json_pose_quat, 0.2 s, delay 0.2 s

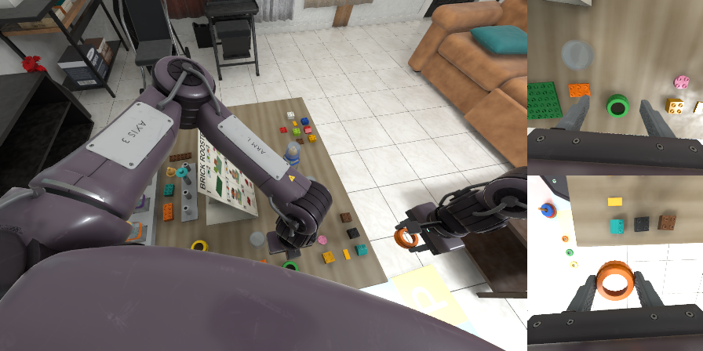R 384 -329 152, 0 0 -100, 88 48 1, 54. L 282 -3 111, 0 0 -100, 43 -90 0, 74. Base. Head 14 57. Camera 149 32 716, 50 12 -85, 25 -97 0
{"right": {"position": [0.384, -0.329, 0.152], "rotation": [0.000, 0.508, 0.861, 0.003], "gripper": 0.054}, "left": {"position": [0.282, -0.003, 0.111], "rotation": [0.000, -0.975, -0.222, 0.001], "gripper": 0.074}, "base": [0.000, 0.000, 0.000], "head": [0.249, 1.001]}

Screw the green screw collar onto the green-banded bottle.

{"right": {"gripper": 0.048}, "left": {"position": [0.237, -0.036, 0.057]}}
